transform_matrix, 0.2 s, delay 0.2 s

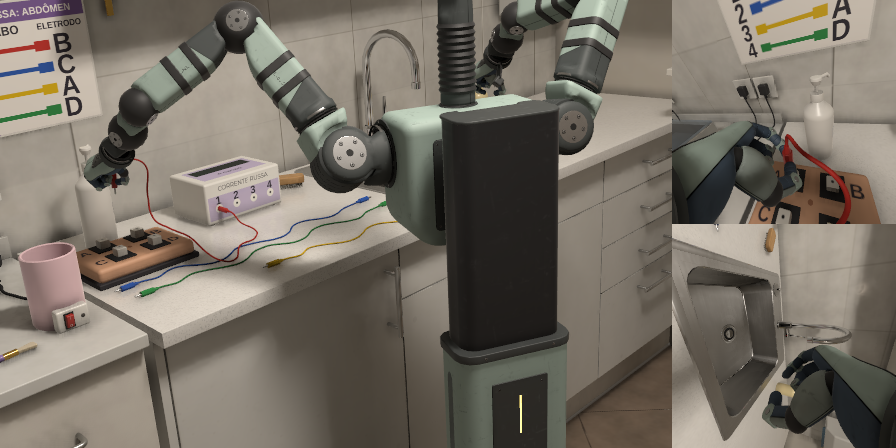R 526 -303 224, 32 -49 -81, 85 53 1, 12, tips 14 22 91, 15 57 91, 5 36 62, -9 33 55. L 386 601 177, 53 -25 -81, -44 -90 -1, 1, tips 15 -29 91, 18 -47 92, 6 -37 53, -9 -36 47. Base. Camera -1279 609 614, 91 -25 -33, -29 -95 -8
right matrix: -0.429 0.846 0.316 0.526 0.689 0.533 -0.491 -0.303 -0.584 0.007 -0.812 0.224; gripper: 0.012; thumb: 0.014 0.022 0.091; index: 0.015 0.057 0.091; middle: 0.005 0.036 0.062; ring: -0.009 0.033 0.055
left matrix: 0.730 -0.435 0.527 0.386 -0.358 -0.900 -0.248 0.601 0.582 -0.008 -0.813 0.177; gripper: 0.001; thumb: 0.015 -0.029 0.091; index: 0.018 -0.047 0.092; middle: 0.006 -0.037 0.053; ring: -0.009 -0.036 0.047
base: 0.000 0.000 0.000

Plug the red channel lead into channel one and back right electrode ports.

right matrix: -0.429 0.846 0.316 0.527 0.690 0.533 -0.490 -0.303 -0.583 0.008 -0.813 0.224; gripper: 0.013; thumb: 0.015 0.021 0.090; index: 0.015 0.056 0.091; middle: 0.006 0.036 0.062
left matrix: 0.669 -0.435 0.603 0.438 -0.321 -0.900 -0.294 0.578 0.670 0.003 -0.742 0.147; thumb: 0.018 -0.039 0.085; index: 0.017 -0.037 0.086
